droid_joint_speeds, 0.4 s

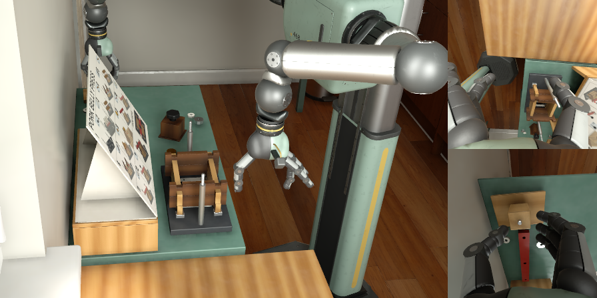R joints 97 55 -128 54 -67 22 -75, 544 -592 85, -3 1 -100, -97 23 3, 48, tips 0 -34 145, 23 32 147, 0 31 147, -23 32 147. L joints 131 60 -129 129 -76 13 -42, 413 308 224, 0 0 -100, 96 -27 0, 96, tips 0 58 145, 23 -102 129, 0 -56 147, -23 -102 129. Torso joints 765. Base. Camera 1033 1304 1078, -38 -74 -55, -91 42 6

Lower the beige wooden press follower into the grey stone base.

[-0.12, -0.03, 0.03, -0.04, 0.09, 0.00, 0.05, 0.72, 0.000, 0.012, 0.000, 0.000, -0.021, 0.000, 0.000, -0.021, 0.000, 0.000, -0.018, 0.000, 0.00, 0.00, 0.00, 0.01, 0.00, 0.00, 0.00, 0.23, 0.000, 0.000, 0.000, 0.000, 0.000, 0.000, 0.000, 0.000, 0.000, 0.000, 0.000, 0.000, 0.000, 0.000, 0.000, 0.000]
